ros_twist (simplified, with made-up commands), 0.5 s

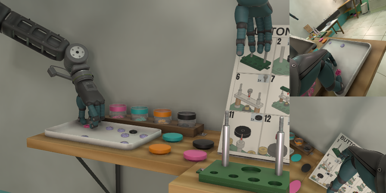R 330 -415 250, 0 0 -100, 100 0 0, 96, tips 15 -12 123, 21 106 124, 4 106 125, -13 107 122. L 375 61 2, 0 0 -100, 44 90 0, 21, tips 17 -22 106, 17 -72 107, 6 -44 74, -10 -40 66. Camera -616 -686 312, 86 48 -17, 49 -87 0

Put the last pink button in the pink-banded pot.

right_twist: {linear: {x: 0.000, y: 0.000, z: 0.000}, angular: {x: 0.00, y: 0.00, z: 0.00}}
right_gripper: {position: 0.096}
right_thumb: {thumb_x: 0.000, thumb_y: 0.000, thumb_z: 0.000}
right_index: {index_x: 0.000, index_y: 0.000, index_z: 0.000}
right_middle: {middle_x: 0.000, middle_y: 0.000, middle_z: 0.000}
right_ring: {ring_x: 0.000, ring_y: 0.000, ring_z: 0.000}
left_twist: {linear: {x: 0.001, y: -0.001, z: -0.006}, angular: {x: 0.00, y: 0.00, z: 0.00}}
left_gripper: {position: 0.012}
left_thumb: {thumb_x: 0.000, thumb_y: -0.005, thumb_z: 0.000}
left_index: {index_x: 0.002, index_y: 0.012, index_z: 0.000}
left_middle: {middle_x: 0.000, middle_y: 0.000, middle_z: 0.000}
left_ring: {ring_x: 0.000, ring_y: 0.000, ring_z: 0.000}
